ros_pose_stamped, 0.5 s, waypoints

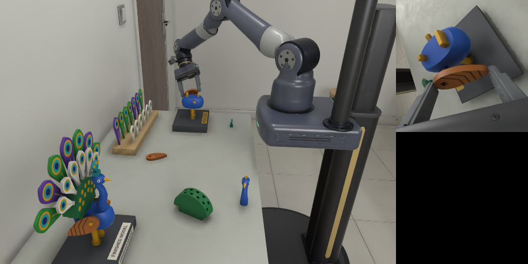R 450 -295 889, -24 60 -76, 88 -20 -43, 77. Base. Camera 297 1065 1392, 8 -88 -46, -100 -9 0
pose: {position: {x: 0.4505, y: -0.2947, z: 0.8885}, orientation: {x: -0.770, y: -0.538, z: -0.078, w: 0.334}}
gripper: {position: 0.0770}
base: {forward: 0.0000, left: 0.0000, turn_left: 0.000}

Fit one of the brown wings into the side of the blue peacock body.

pose: {position: {x: 0.4432, y: -0.2961, z: 0.8809}, orientation: {x: -0.770, y: -0.538, z: -0.078, w: 0.334}}
gripper: {position: 0.0672}
base: {forward: 0.0002, left: 0.0001, turn_left: 0.000}
